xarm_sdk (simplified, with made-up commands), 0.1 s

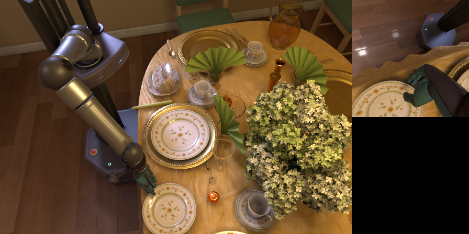R 591 -257 33, 70 -12 -71, -69 12 -71, 26, tips 15 26 125, 21 67 126, 4 67 125, -12 68 122, -27 70 109. Camera 940 -434 1080, -38 41 -83, 80 60 -7
arm.set_servo_cartesian([590.7, -256.6, 33.2, -134.9, 0.2, -100.0])
arm.set_gripper_position(229)
arm.move_thumb(14.9, 26.0, 124.5)
arm.move_index(21.0, 66.9, 125.8)
arm.move_middle(4.1, 67.0, 125.5)
arm.move_ring(-12.5, 67.7, 121.8)
arm.move_little(-27.3, 69.8, 109.2)

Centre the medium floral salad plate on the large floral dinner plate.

arm.set_servo_cartesian([606.7, -258.7, 32.4, -134.9, 0.2, -100.0])
arm.set_gripper_position(231)
arm.move_thumb(15.0, 26.1, 124.5)
arm.move_index(21.0, 66.8, 125.8)
arm.move_ring(-12.5, 68.4, 121.8)
arm.move_little(-27.2, 69.7, 109.2)
